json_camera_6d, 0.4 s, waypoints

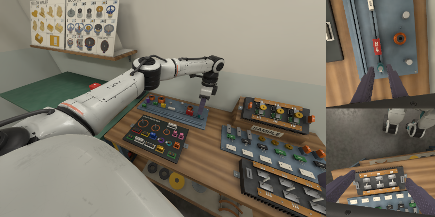R 364 165 170, 0 77 64, -75 -42 50, 128. L 215 11 625, 0 77 64, 42 -58 70, 32. Base. Head 41 40. Camera 471, 0 -77 -64
{"right": {"position": [0.364, 0.165, 0.170], "rotation": [-0.659, 0.484, -0.576, -0.752, -0.424, 0.504], "gripper": 0.128}, "left": {"position": [0.215, 0.011, 0.625], "rotation": [-0.908, -0.267, 0.322, 0.419, -0.583, 0.696], "gripper": 0.032}, "base": [0.000, 0.000, 0.000], "head": [0.717, 0.697]}

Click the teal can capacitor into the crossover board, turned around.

{"right": {"position": [0.364, 0.166, 0.171], "rotation": [-0.659, 0.483, -0.576, -0.752, -0.424, 0.504], "gripper": 0.128}, "left": {"position": [0.216, 0.016, 0.629], "rotation": [-0.724, -0.440, 0.531, 0.690, -0.466, 0.555], "gripper": 0.032}, "base": [0.000, 0.000, 0.000], "head": [0.717, 0.697]}
